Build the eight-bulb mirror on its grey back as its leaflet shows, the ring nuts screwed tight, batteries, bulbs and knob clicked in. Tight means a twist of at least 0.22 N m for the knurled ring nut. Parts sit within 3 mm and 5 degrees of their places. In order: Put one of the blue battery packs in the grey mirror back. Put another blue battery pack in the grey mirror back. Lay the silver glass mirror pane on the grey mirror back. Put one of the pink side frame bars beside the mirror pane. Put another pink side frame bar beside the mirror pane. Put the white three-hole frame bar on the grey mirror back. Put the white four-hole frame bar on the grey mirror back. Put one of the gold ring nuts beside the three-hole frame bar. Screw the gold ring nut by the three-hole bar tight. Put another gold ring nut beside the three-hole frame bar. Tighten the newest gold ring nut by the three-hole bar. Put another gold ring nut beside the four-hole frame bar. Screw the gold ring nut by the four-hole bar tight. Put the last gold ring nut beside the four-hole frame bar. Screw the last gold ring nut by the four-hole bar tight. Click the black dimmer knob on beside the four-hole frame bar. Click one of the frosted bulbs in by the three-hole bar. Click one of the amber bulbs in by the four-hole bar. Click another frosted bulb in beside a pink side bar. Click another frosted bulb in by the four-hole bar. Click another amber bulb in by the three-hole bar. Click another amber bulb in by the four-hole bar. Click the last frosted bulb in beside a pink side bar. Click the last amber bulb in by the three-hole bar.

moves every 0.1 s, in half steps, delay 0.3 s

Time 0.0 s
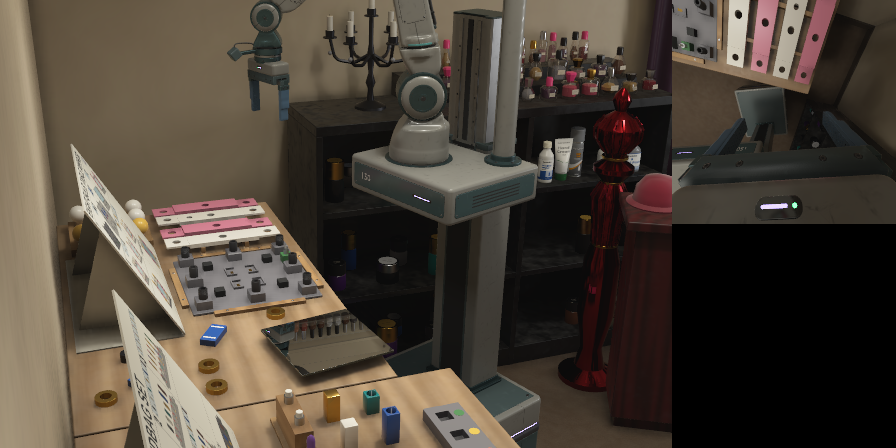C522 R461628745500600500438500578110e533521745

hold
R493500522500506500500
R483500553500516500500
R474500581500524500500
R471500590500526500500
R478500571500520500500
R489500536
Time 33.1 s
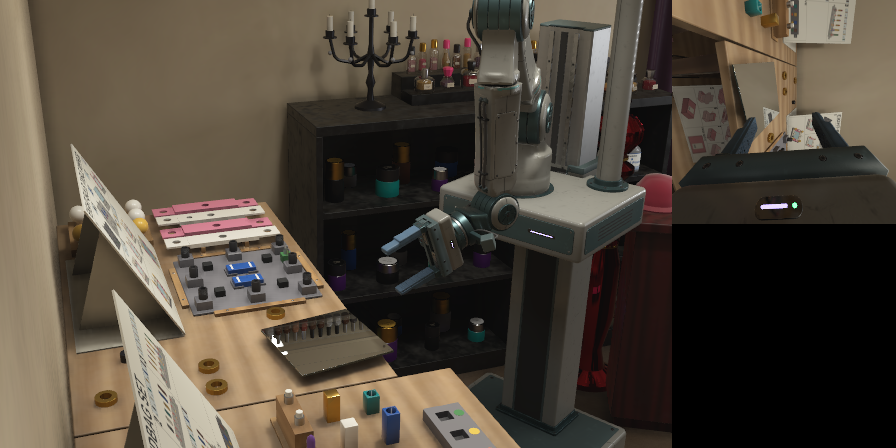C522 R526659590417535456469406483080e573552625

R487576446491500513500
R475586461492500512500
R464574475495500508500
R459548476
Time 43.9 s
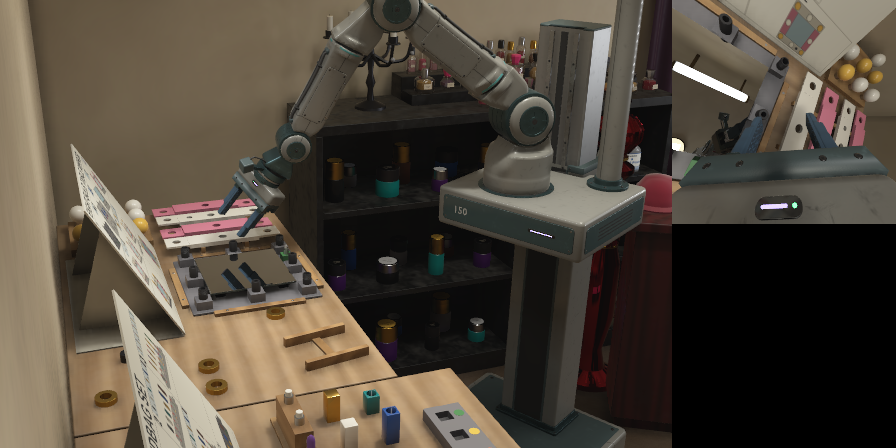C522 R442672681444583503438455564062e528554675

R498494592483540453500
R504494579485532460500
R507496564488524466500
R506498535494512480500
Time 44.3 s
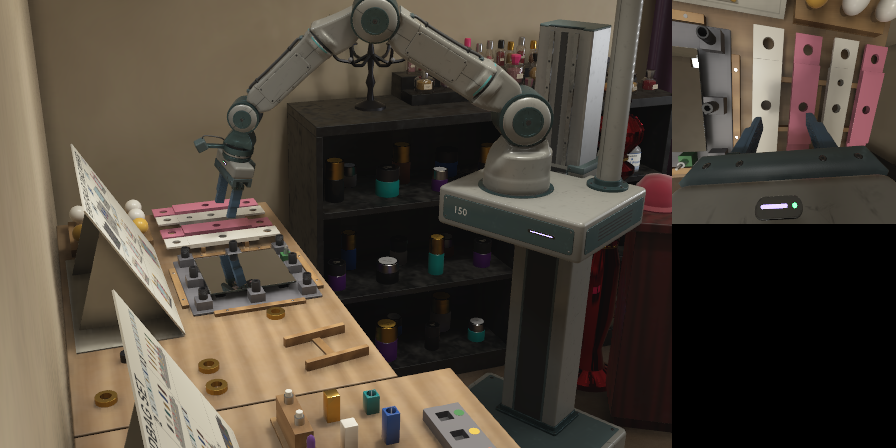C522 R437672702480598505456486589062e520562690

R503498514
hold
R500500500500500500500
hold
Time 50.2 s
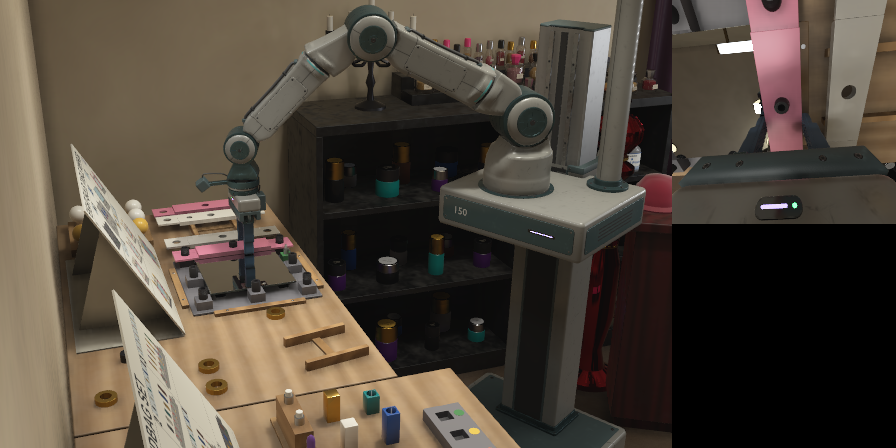C522 R451685675500600500467500595049e517569678

hold
hold
hold
R500480500
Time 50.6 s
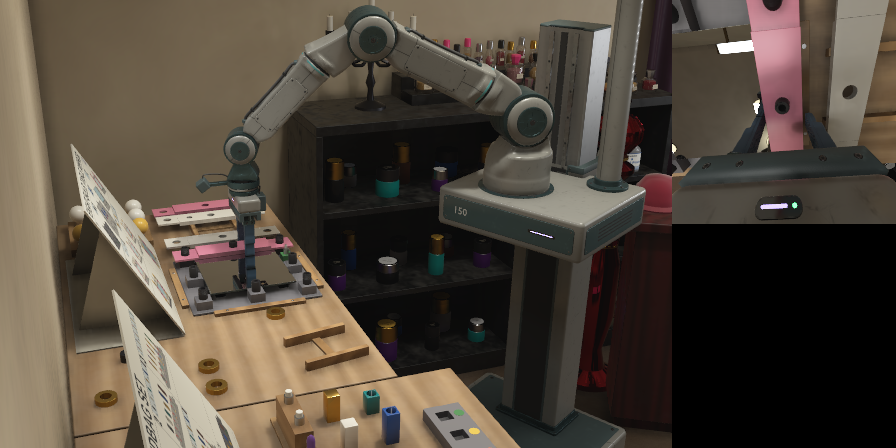C522 R451685674500600500467500595060e517569677

R500458504
R500444533500506500500
R500450567500514500500
R500462600501520498500
R501476617500522500500
R503488625498524499500
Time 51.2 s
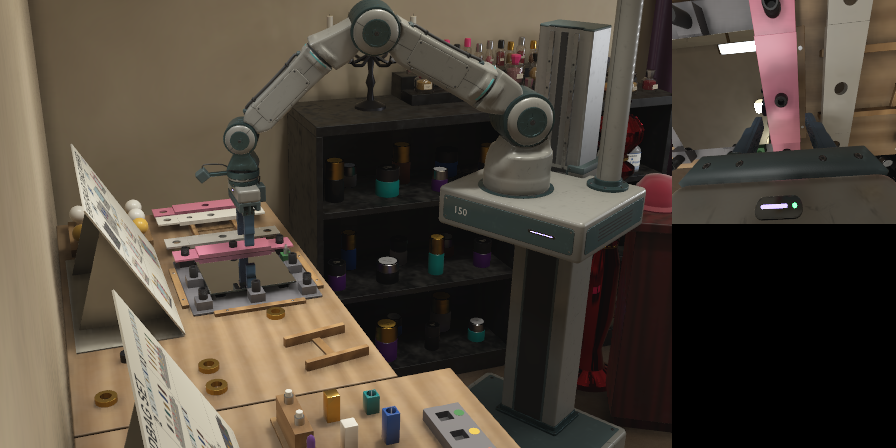C522 R451679676500600500468500595060e519565679

R503494628498524499500
R502498630501522498500
R502500627502522501500
R502502627500522500500
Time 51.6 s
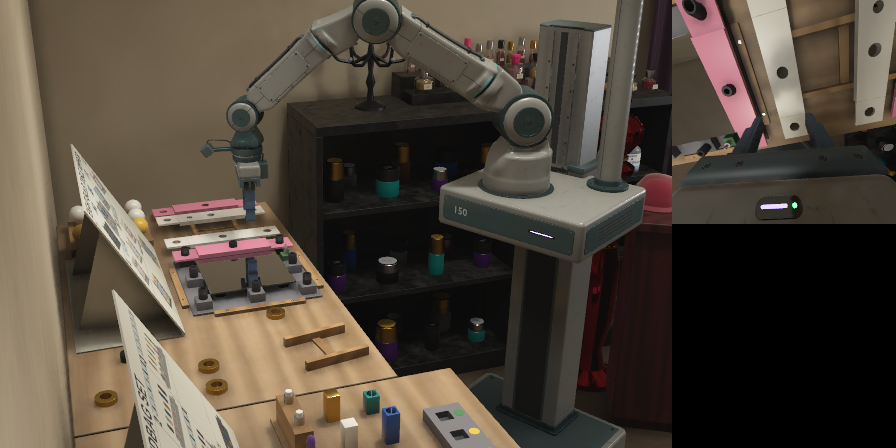C522 R452673698500600499483501599060e520562689

R503504628500524500500
R502506627500524500500
R503506625500522500500
R502506615502520501500
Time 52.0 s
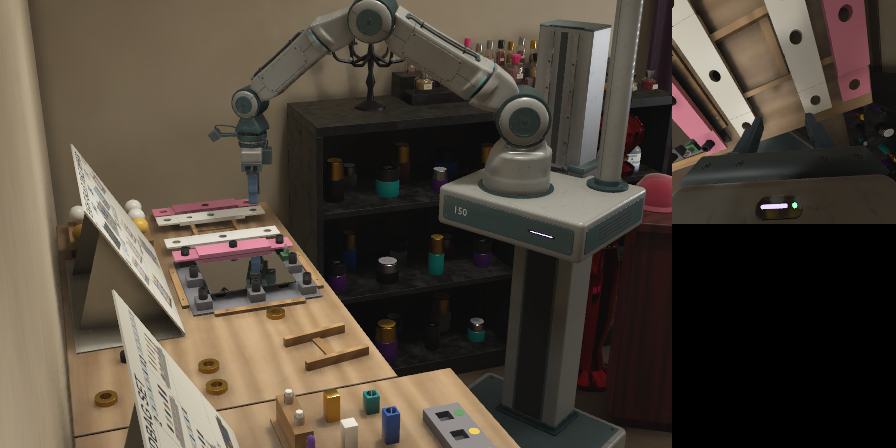C522 R452673724501600499499501600060e520564702

R502506601502518501500
R502504560
R501502524500504500500
R500500500
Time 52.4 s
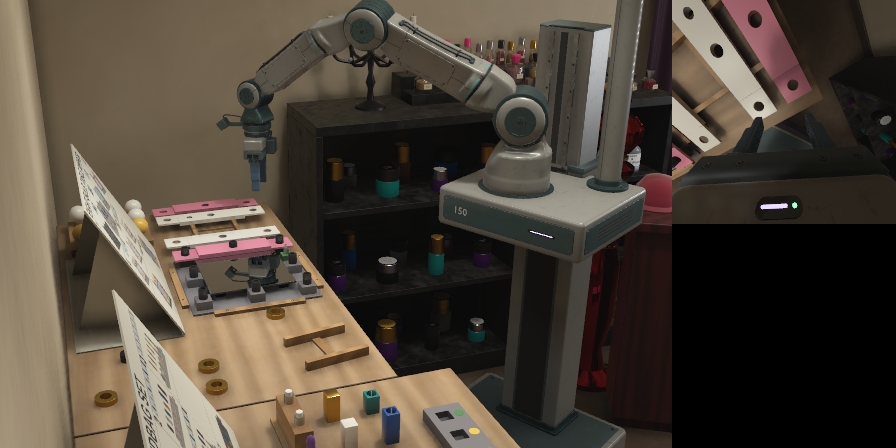C522 R452674749501600499515501599060e519570715

hold
hold
hold
hold
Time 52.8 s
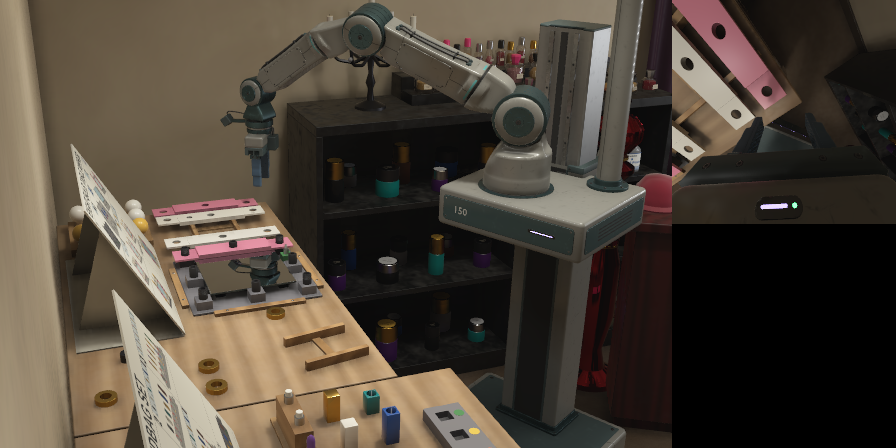C522 R453675757501600499520501598060e518573719

B507500499
B520500498
B535500496
B548500495
B557500494
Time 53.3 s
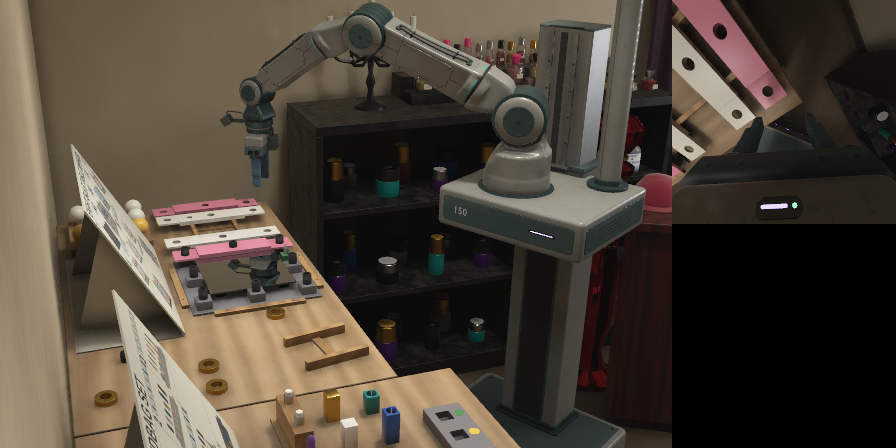C522 R452675757500600499520501598060e518573719

B564499493
B566499492
B565499493
B559500496
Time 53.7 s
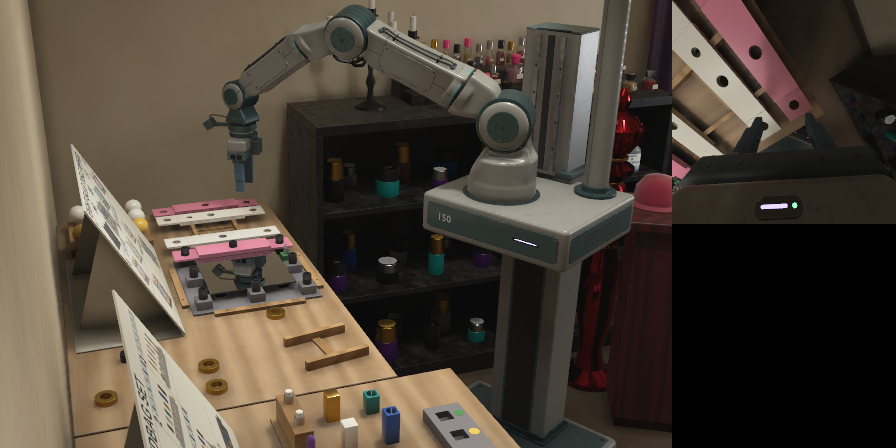C522 R441675746500600499521501598060e506573707

B551500496
B539500496
B526500496
hold
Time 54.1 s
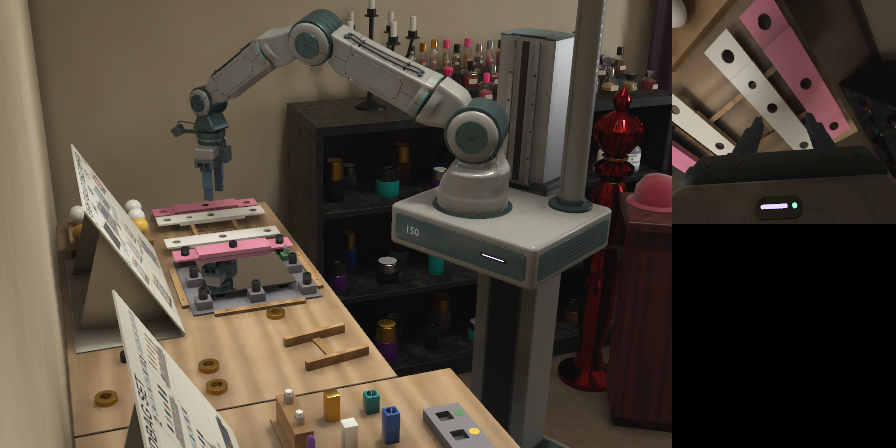C522 R424675730500600499523501597060e489573690

hold
hold
hold
hold
